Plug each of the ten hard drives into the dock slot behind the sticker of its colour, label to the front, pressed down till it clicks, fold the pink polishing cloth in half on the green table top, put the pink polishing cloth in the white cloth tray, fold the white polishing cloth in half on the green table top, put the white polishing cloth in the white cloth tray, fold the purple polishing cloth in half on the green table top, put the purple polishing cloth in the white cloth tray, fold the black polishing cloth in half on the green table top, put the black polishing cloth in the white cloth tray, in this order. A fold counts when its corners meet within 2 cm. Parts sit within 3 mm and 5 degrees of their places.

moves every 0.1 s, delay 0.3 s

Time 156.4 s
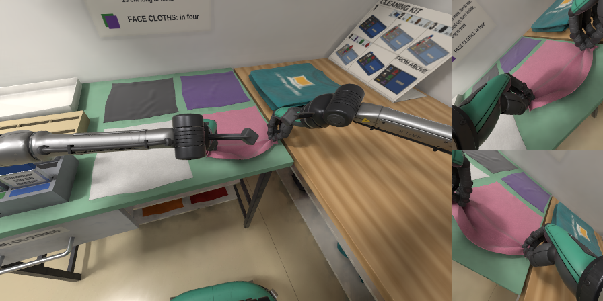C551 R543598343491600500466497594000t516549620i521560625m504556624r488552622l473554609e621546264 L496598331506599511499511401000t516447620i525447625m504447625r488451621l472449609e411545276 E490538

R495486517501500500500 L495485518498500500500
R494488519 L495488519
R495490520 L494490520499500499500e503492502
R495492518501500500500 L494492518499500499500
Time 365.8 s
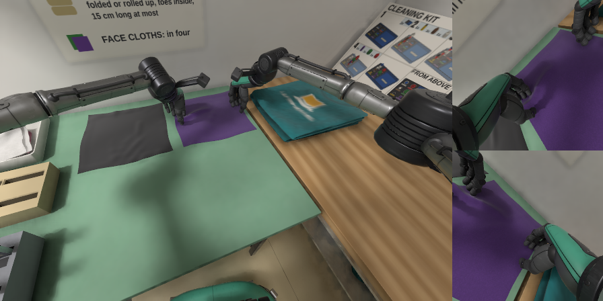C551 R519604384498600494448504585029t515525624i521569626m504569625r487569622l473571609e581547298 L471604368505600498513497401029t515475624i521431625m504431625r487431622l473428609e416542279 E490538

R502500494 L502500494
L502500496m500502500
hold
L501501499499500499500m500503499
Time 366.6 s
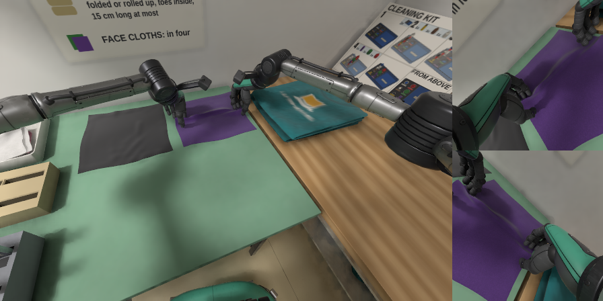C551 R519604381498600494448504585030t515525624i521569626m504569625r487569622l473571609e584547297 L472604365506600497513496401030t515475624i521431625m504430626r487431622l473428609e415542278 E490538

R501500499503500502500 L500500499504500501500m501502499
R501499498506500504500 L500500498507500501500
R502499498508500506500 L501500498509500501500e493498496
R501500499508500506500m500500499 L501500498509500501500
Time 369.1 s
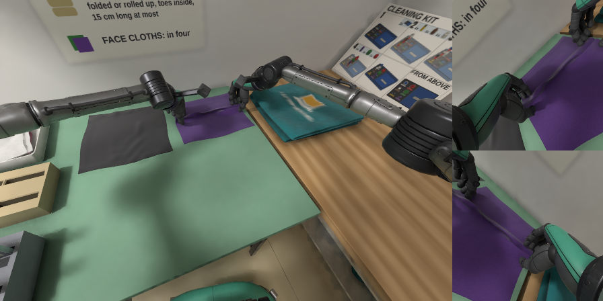C551 R518604387491599505448491585027t515527625i521569626m504569625r487569622l473571609e584550297 L471604368504599510513510401025t516471624i521431625m504431625r487431622l473428609e413543278 E490538

Rt500499500 Ll500501500
L500498499500500500500
Rt501501500i500499500r500499500 Lt500499500m500501500r500501500
Rt501503499i500498499r500495500l500495500 L500500500t500497500i500501500r500505500l500505500
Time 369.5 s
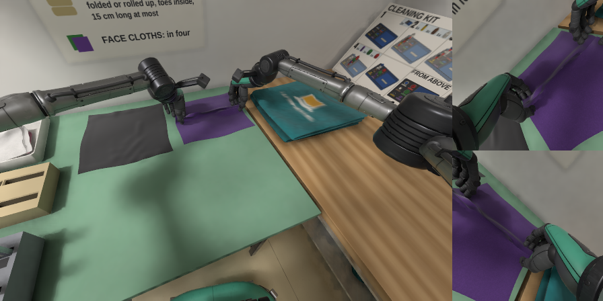C551 R518603387495600497448500585025t514527625i521567626m504567625r487567622l472570609e581548298 L471603367505600497513496401024t515472624i521433625m504433625r487433622l473431609e416542279 E490538

Rt501507498i500496499m500498499r500494500l500494500 Lt500492498i500504499m500502499r500506500l500506500
R500500500t500503500i500496500m500495500r500497500l500497500 Lt500499500i500502500m500501500r500503500l500503500
Rt500506499i500497500m500499500r500498500l500498500 Lt500495499i500503500m500502500r500503500l500503500
Rt501514496i500493498m500497499l500498500 Lt500501501i500501501r500499500l500499500
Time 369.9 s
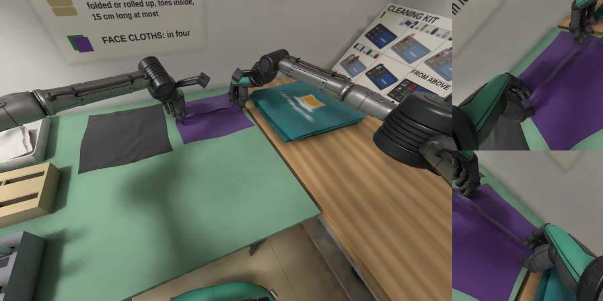C551 R518603387495600497448500585022t515529624i521566625m504567625r487564622l472567609e581548298 L471603367506600497513496401022t515471624i521434625m504434625r487436622l473434609e416542279 E490538

Rt502520493i500490497m500495498r500497500l500497500 Lt500497500i500502500r500502500l500502500
Lt501491497i500505498m500503499r500503500l500503500
Rt500507497r500497500l500498500 Lt500499500i500501500m500501500r500501500l500502500
Rt501509496i499492497m500497499l500498500 Lt500496499i500503500m500501500r500502500l500503500
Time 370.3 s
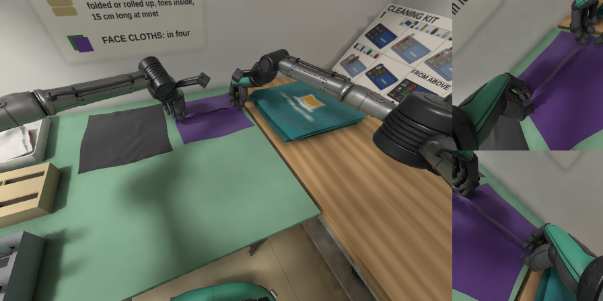C551 R518603387495600497448500585005t516541621i521559624m504563624r487561622l472563609e581548298 L471603367506600497513496401016t515467624i521437626m504436625r487438622l473436609e416542279 E490538

Rt499488505i500503502m500501502r501500500l500499500 Lt501489496i500507498m500503499r500502500
Rt499490504i500503501m500503502r500499500l500499500 Lt502479491i499513495m500506497
Rt500500501i500498500m500500501r500498500l500498500 Lt502484493i499509496m500505498r500502500l500501500
Rt500497501i500501500m500501500r500499500l500499500 Lt501488495i500508497l500501500
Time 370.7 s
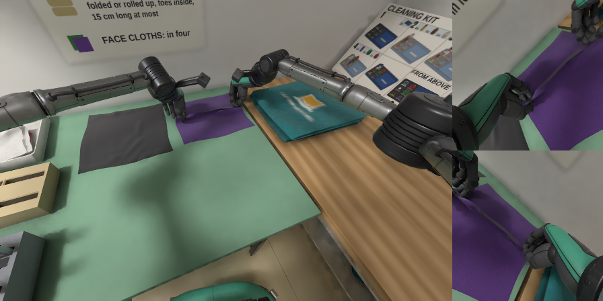C551 R518604387495600497448500585000t516548619i521557624m504558623r487558622l472560609e580548298 L471603367506600497513496401008t515462623i521441625m504438625r487441622l473440609e416542279 E490538

Rt500504499i500498499m500499499r500498500l500498500 Lt502490496i500507498
Rt499493502i500501501m500499501r500502500l500502500 Lt501491497r500501500l500501500
Rt500499501m500500501r500499500l500499500 Lt501492497m500501500l500501500
Rt501504499i500498500m500499500 Lt501493498i500506498r500501500l500501500
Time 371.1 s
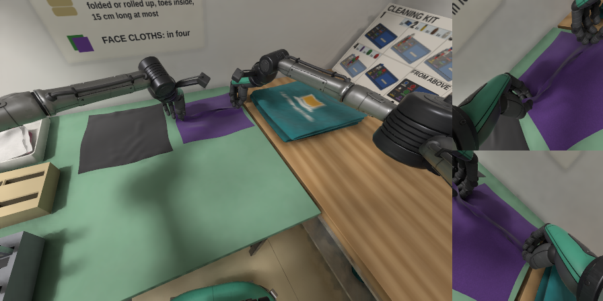C551 R518604387495600497448500585002t515542622i521557624m504560624r488556622l472558609e580548298 L471603367506600497513496401000t516457621i521442624m504442623r487444622l473442609e416542279 E490538

Rt500496501i500500501m500499500r500502500l500502500 Lt501495499i500505499r500501500l500501500
Ri500501500 Lt500497499i500504499m500501500
Lt500499500r500501500l500501500
Rt500496501 Lm500501501r500501500
Rt500496501 Lt500501500i499502499m500500501
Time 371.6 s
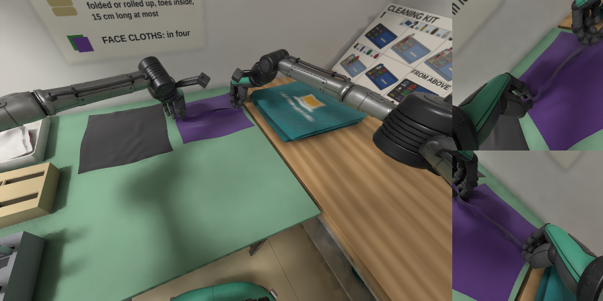C551 R518603387495600497448500585005t515539623i521558626m504559625r488558622l472560609e580548298 L471603367506600497513496401000t516457622i521443625m504441624r487445622l473443609e416542279 E490538

Lt500501501i500502500r500501500l500501500
Rt500495501i500501500m500501500r500501500l501501500 Lt500499500i500502500
R500497499t499495501 Lt501494498i500504499m501502499
R500494499t499492501i500503500m500503500r500503500l500503500 Lt501488495i499508497m501504498r500501500l500501500
R500491500t500492501m500503500 Lt502479490i499513495m501506497
R500490500i500503500m500503500r500503500l500503500 Lt503476488i499515494m500507497
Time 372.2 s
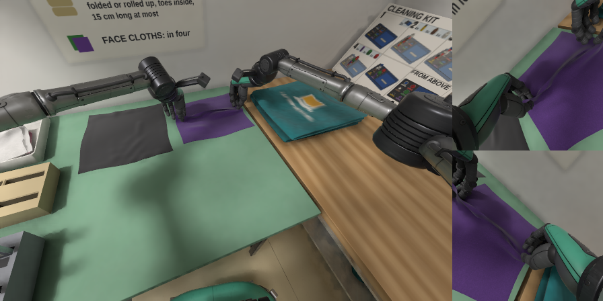C551 R518603387495600497448500585008t515536624i521559625m504559625r487560622l473562609e581548298 L471603367506600497513496401001t516459623i521444625m504441625r487446622l473444609e416542279 E490538

R500490500t500498500i500504500m500503500r500503500l500503500 Lt503476488
R500492500m500503500r500503500l500503500 Lt503476488
R500494500t500498499i500505500m500505500r500505500l500505500 L500498500i499516493r500501500l500501500
Rt500499499i500503500m500503500r500503500l500503500 L500495500t503475488
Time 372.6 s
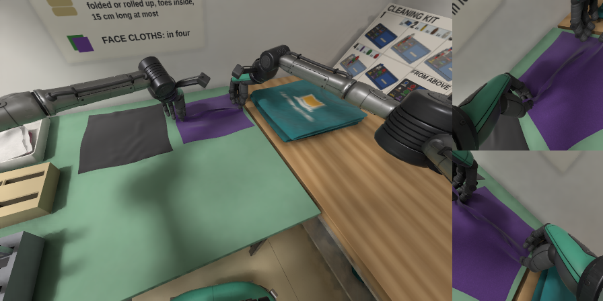C551 R518600387495600497448500585020t515527625i521562625m504563625r487563622l472565610e581547298 L471603367506600497513496401000t516457622i521444625m504444624r487447622l473445609e416542279 E490538

R500498499t500496500i500505500m500506500r500505500l500505500 L500492500
Rt500497500i500503500m500503500r500503500l500503500 L500491499m500506498
Rt500494500i500506500m500506500r500506500l500506500 L500490499i498517493r500501500l500501500
R500500500t500497500i500503500m500502500r500503500l500503500 L500490500
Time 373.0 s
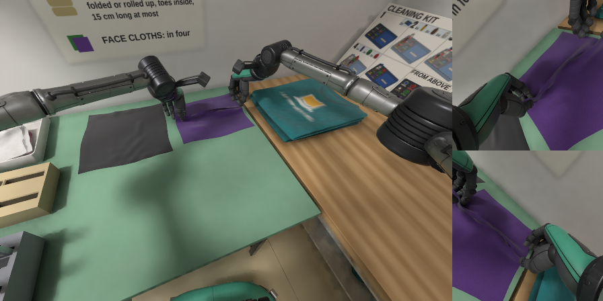C551 R518598387495600497448500585026t515526624i521567625m504567625r487568622l472570610e581547298 L471602367506600497513496401000t516456622i522444625m504444624r487448622l473446609e416541279 E490538

Rt500495500i500505500m500505500r500505500l500505500 L500492500m501507497
L500495500
L500497499
hold
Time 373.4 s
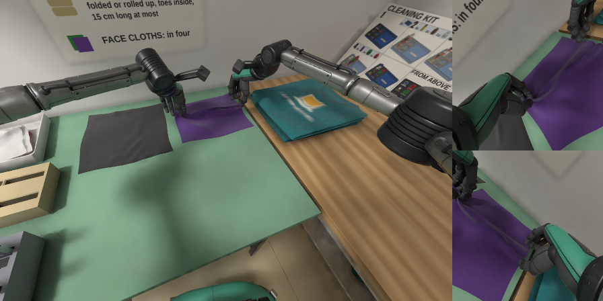C551 R518598387495600497448500585037t515521624i521573625m504573625r487573622l472575610e581547298 L471598367506600497513497401000t515455622i523445625m503444624r487449622l473447609e415540279 E490538

hold
hold
R500500499501500500500
R499502497503500501500t501495500i500504500m500504500r500505500l500505500e508499498
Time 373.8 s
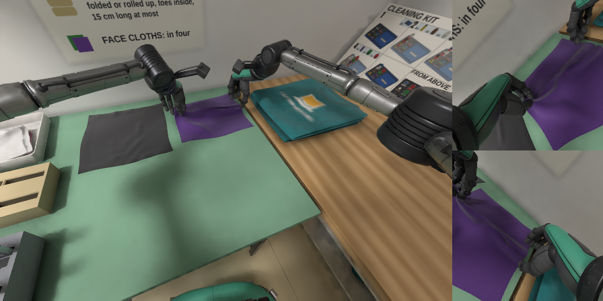C551 R518598387495600497448500585043t514518624i521576625m504576625r487576622l472578610e581547298 L471597367506600497513496401000t516455622i523445625m504444624r487449622l473447609e415539279 E490538

R499504495504500503500t501497500i500502500m500502500r500502500l500503500 Le500497500
R500505495t500493500i500507500m500507500r500507500l500507500
R500506497502500501500t500494500i500506500m500506500r500506500
R500509499
R500510500
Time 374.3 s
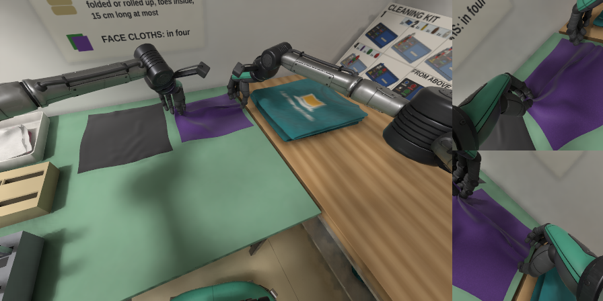C551 R517599386493600501448495585049t515515624i521578625m504579625r487579622l472582610e585546297 L471597367506600497513496401000t516455622i523445625m504444624r487449622l473447609e415538279 E490538

R500508500
R500506500
R500502501
R499501503
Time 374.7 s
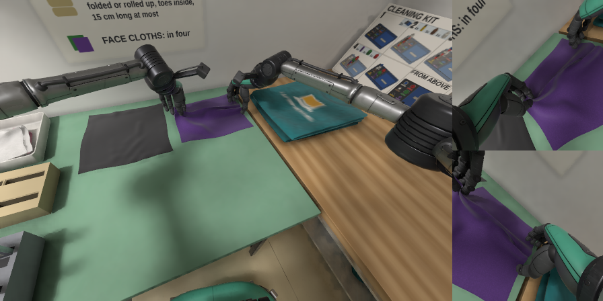C551 R517603385493600502448494585060t515510624i521584625m504584625r487585622l472587610e585548297 L471597367506600497513496401000t516455622i523445625m504444624r487449622l473447609e415539279 E490538

R498501505
R497501505
R497501505t499503500
R498501505t499504500
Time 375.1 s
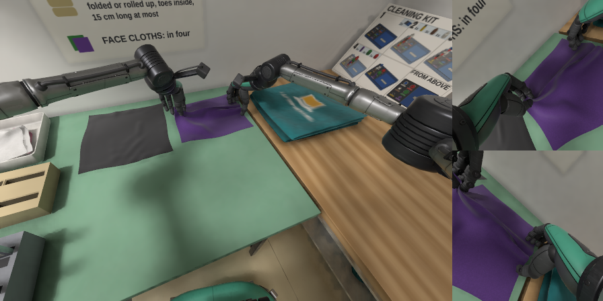C551 R517604386493600502448494585062t516507624i521584625m504584625r487585622l472587610e583549298 L471597367506600497513497401000t516455622i523445625m504444624r487449622l473447609e415539279 E490538

R499501504499500499500t499505500
R499501503497500498500t499506500
R499501502495500497500
R499500501496500497500t499505500i500498500m500498500r500498500l500499500
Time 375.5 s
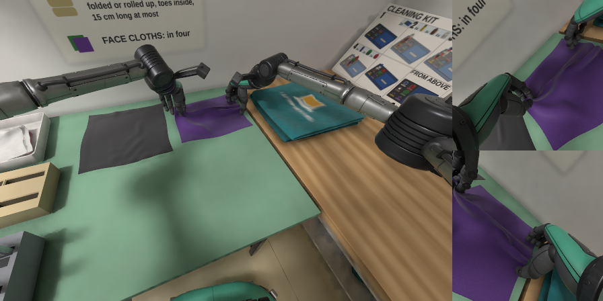C551 R516604388493600501448496585063t515506624i521584625m504584625r487585622l472587610e580549299 L471597367506600497513497401000t516455622i523445625m504444624r487449622l473447609e415539279 E490538

R500500499498500498500t500505500i500497500r500493500l500493500
R501500498t501508500i500494500m500497500r500493500
R501500497499500500500t501512499i500492500m500495500r500494500l500495499 L500499500
R501500497t500500501i500498500r500500499l500501499
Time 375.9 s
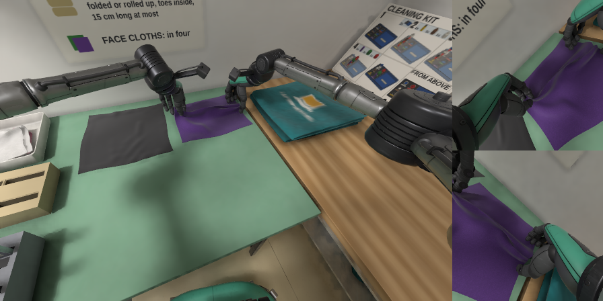C551 R516604388497600496448502585056t515512624i521582625m504584625r487582622l472584610e577548300 L471597367506600497513496401000t516455622i523445625m504444624r487449622l473447609e415539279 E490538

R501501497t500496500r500502500
R501501497t500496500i500501500r500501500l500501500
Rt500503500i500499500m500499500r500496500l500496500
R502501497t500509499i500496500m501498500r500495500l500495500
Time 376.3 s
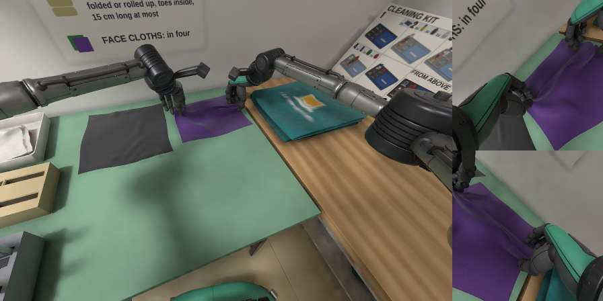C551 R516604387497600495448502585048t515517625i521578625m504581625r487579621l472581609e578548299 L471597367506600497513496401000t516455622i523445625m504444624r487449622l473447609e415539279 E490538

Rt500502500i500498500m501495500r500498500l500498500
R502501497t500501500i500497500r500498500l500499500
R501501497499500499500m500495500r500499500
Rm500495500
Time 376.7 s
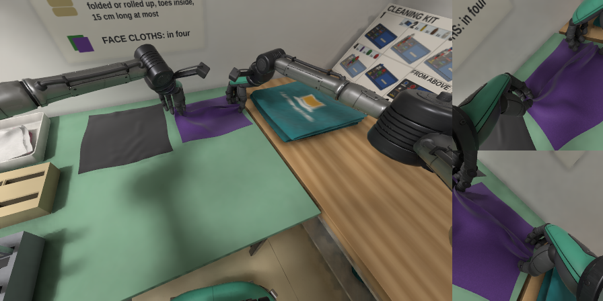C551 R517604387497600495448502585042t515521624i521576625m504582625r487575622l472577609e579548299 L471597367506600497513496401000t516455622i523445625m504444624r487449622l473447609e415539279 E490538

Rm500499500r500498500l500497500
R501501499t500505499i500498500m500498499r500497500 L500500500
Rt500499500i500500501m500495500r500501500l501500500
Rt500502500i500499500m500498500r500498500l501499500
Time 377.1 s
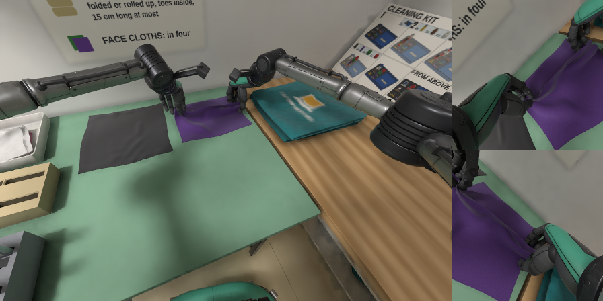C551 R517604386497600495448503585041t515520624i521574625m504579626r487574622l472576609e579548299 L471597367506600497513496401000t516455622i523445625m504444624r487449622l473447609e415539279 E490538

Rt500497501i500501500m500498500r500502500l500502500
R500501499m500495500r500501500
R500500499501500501500t500498500m500493500
R500499499502500502500m500492500
R501499499
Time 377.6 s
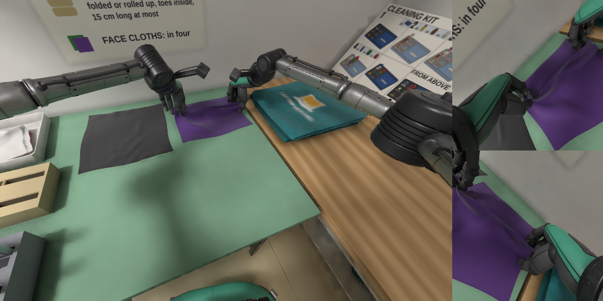C551 R517604386497600495448503585041t515520625i521573625m504579625r487574622l472576609e579548299 L471597367506600497513496401000t516455622i523445625m504444624r487449622l473447609e415539279 E490538

R501499499501500501500
Rm500501500
Rt500501500i500498500m499500500r500498500l500498500
Rt500503500m500499500r500494500l500494500
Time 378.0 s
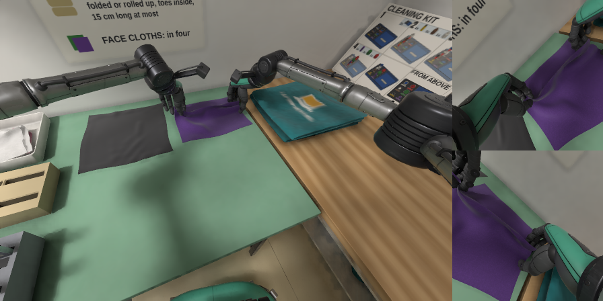C551 R517604386496600497448500585038t515520624i521574625m504571625r487574622l472576609e581548298 L471597367506600497513496401000t516455622i523445625m504444624r487449622l473447609e415539279 E490538

Rt500501500i500499500r500499500l500498500
Rt500501500i500499500r500497500l500497500
R500499499t500507499i500496499m500498499r500496500l500496500
Rt500503500i500498500m500499500r500499500l501500500
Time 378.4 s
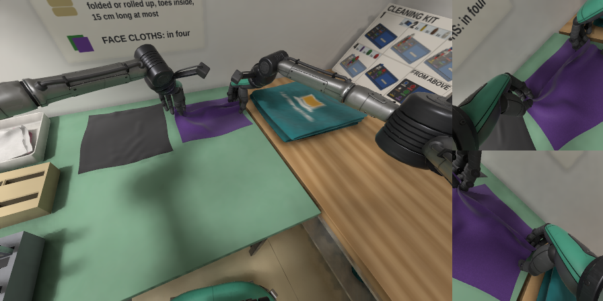C551 R517604386495600497448500585035t515521624i521572625m504571625r487570622l472572609e581548298 L471597367506600497513496401000t516455622i523445625m504444624r487449622l473447609e415539279 E490538

Rt500505500i500498500m500498500r500497500l500497500
Rt500498500i500501500m500500501r500502500l500502500
Rt500500501i500499500m500499500r501500500l500499500
Rt500502500r500497500l500496500
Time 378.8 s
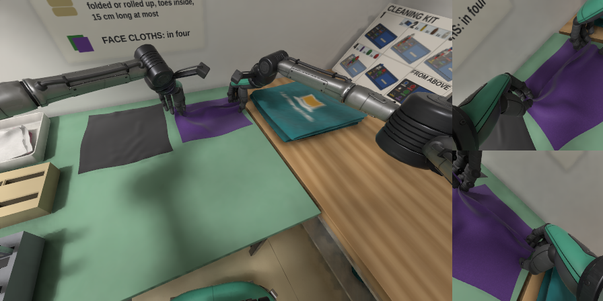C551 R517604385495600497448500585028t515526624i521569625m504569625r487567622l472570609e582548298 L471597367506600497513496401000t516455622i523445625m504444624r487449622l473447609e415539279 E490538

R500500499t500501500i500500501m500499500r500499500l500499500
Ri500498500m500499500r500501500l500501500
Rr500502500
Rt500501500i500497500m500498500r500499500l500499500
Rt500503500i500498500m500499500r500494500l500495500
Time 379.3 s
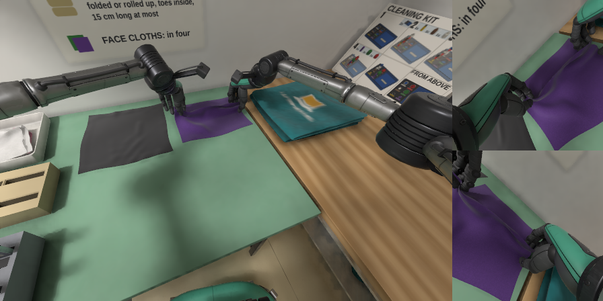C551 R517604385495600497448500585027t515526624i521569626m504568625r488567622l472569609e582548298 L471597367506600497513496401000t516455622i523445625m504444624r487449622l473447609e415539279 E490538

R501499499t500501500i500499500m500499500r500499500l500499500
Rt500503500i500498500m500499500r500497500l500497500
Rt499500500i500499500r500502500l500502500
Rt500501500i500498500m500498500r500499500l500499500
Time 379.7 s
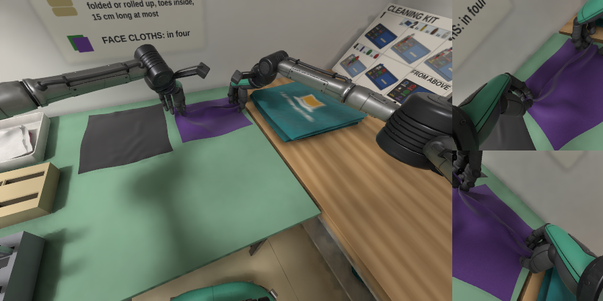C551 R517604385495600497448500585023t515528624i521566625m504567625r488564622l472566609e582548298 L471597367506600497513496401000t516455622i523445625m504444624r487449622l473447609e415539279 E490538

Rt500502500m500499500r500496500l500496500
R500500499t500501500m500499500r500499500l500499500
Rt500502500i500499500r500496500l501497500
Rt501508498i500495499m500497499r500496500l501496500
Rt500502500i500498500m500497500r500500499l501500500
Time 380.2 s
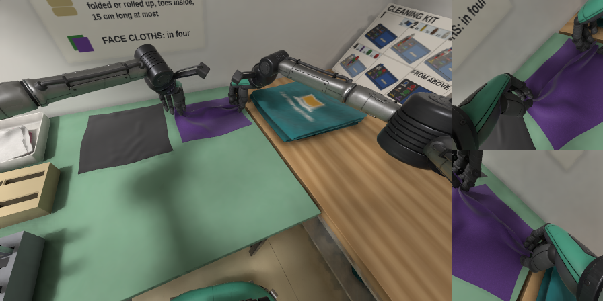C551 R517604385495600497448500585019t515530624i521564625m504565625r488562622l472564609e582548298 L471597367506600497513496401000t516455622i523445625m504444624r487449622l473447609e415539279 E490538

Rt500504499i500497499r500498500l500498500
Rt500507498i500496499m500498499r500498500l500498500
Rt501510498i500495499m500497499r500497500l500496500
R500499499t501511496i500494498m500497498r500498500l500498500
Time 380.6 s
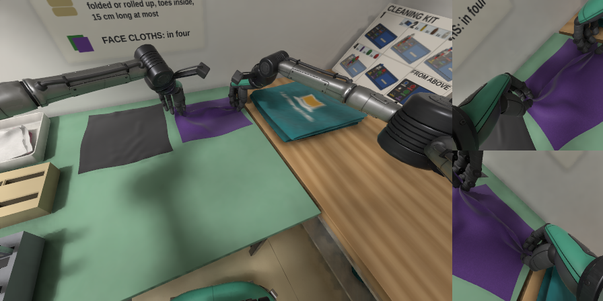C551 R517604385495600497448500585012t516534624i521561625m504562625r488560621l473562609e582548298 L471597367506600497513496401000t516455622i523445625m504444624r487449622l473447609e415539279 E490538

Rm500497499r500498500l500498500
R501499499t500506498i500496499r500498500
Rt500504499m500498500
hold
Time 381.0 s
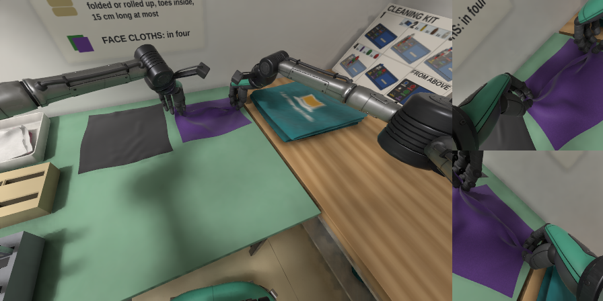C551 R517604385495600497448500585002t516542622i521557624m504560624r488557622l473559609e582548298 L471597367506600497513496401000t516455622i523445625m504444624r487449622l473447609e415539279 E490538

Rt500503499i499497499r500499500l500499500
Rt500502500i500498500m500499500
Rt500501500
Rt500506498i500495499m500498500l500499500
Rt501510497i499494498m500496499r500499500
Rt501516493i499491496m500495498l500499500
Rt502517493i499490496m500494498r500499500l500499500
Rt503523489i499486494m500492497r500499500l500499500
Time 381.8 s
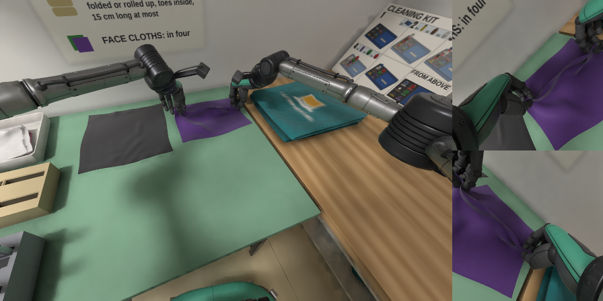C551 R517604385495600497448500585001t516542622i521557625m504558625r488554622l472556609e583548298 L471597367506600497513496401000t516455622i523445625m504444624r487449622l473447609e415539279 E490538

Rt503524488i499485494
Rr500499500l500499500
Rt503524488i500484494
Rm501492497r500499500l500499500
hold
Rt503525488m501491496r500499500
Ri499484493l500499500
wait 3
R500497499i501483493 L500497499501500500500
R500492499 L500495499
R501484498 L501490498501500500500
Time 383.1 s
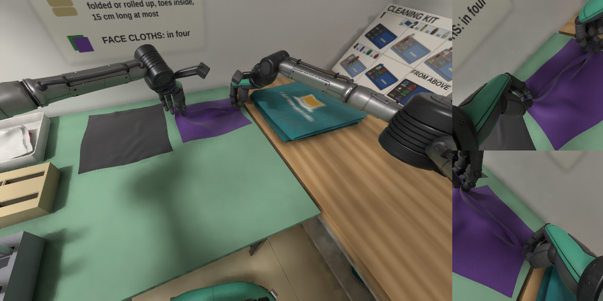C551 R517604385495600498448500585000t515542623i519557625m504558625r488552622l472553609e583548298 L471597367506600497513496401000t516455622i523445625m504444624r487449622l473447609e415539279 E490538

R501476497 L501487497501500500500
R501473497 L501485497
R501474497e504487501 L502486497501500500500
R500480498 L501489498501500500500
